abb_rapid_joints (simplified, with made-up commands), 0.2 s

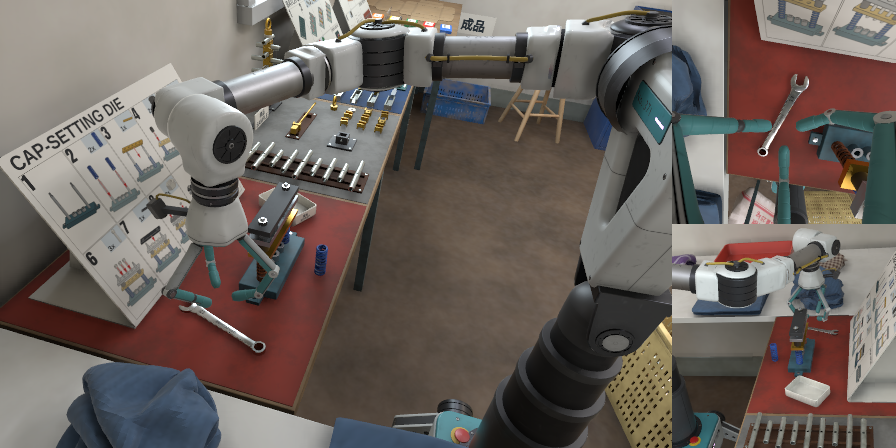R joints 84 8 -89 69 -98 84 -8, 566 116 39, 0 4 -100, -35 -94 -4, 36, tips 0 -25 168, 21 12 168, -21 12 168. Torso joints 313. Base. Camera 313 575 597, 15 -79 -60, -96 -25 9
MoveAbsJ [84.5,7.7,-88.9,68.8,-97.8,84.4,-8.3], v10, fine, tool0;
g_MoveTo 36.1;
Set_thumb [0.0,-24.7,167.7];
Set_index [21.1,12.2,167.8];
Set_middle [-21.1,12.1,167.8];
Set_torso [312.7];
Set_base [0.0,0.0,0.0];

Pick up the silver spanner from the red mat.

MoveAbsJ [82.6,7.3,-90.0,67.6,-99.1,82.1,-11.1], v150, fine, tool0;
g_MoveTo 36.0;
Set_thumb [0.0,-24.3,166.9];
Set_index [21.3,12.3,167.9];
Set_middle [-21.3,12.3,167.9];
Set_base [0.0,0.2,0.0];
